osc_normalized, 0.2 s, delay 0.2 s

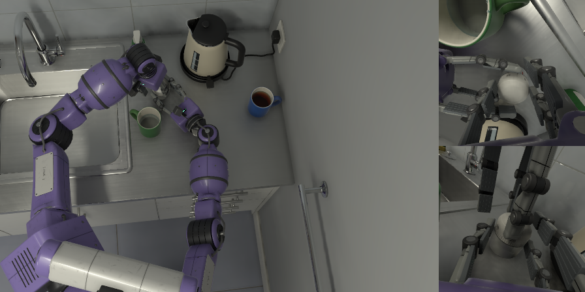R 698 373 46, 20 96 -20, 96 -16 21, 60. L 679 385 73, 14 -7 -99, -23 97 -10, 53. Camera 181 -110 1621, 29 13 -95, 61 -78 8

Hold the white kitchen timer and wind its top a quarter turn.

[0.000, 0.000, 0.000, 0.000, 0.000, 0.000, 0.21, 0.002, 0.020, -0.001, 0.013, -0.007, -0.221, 0.28]
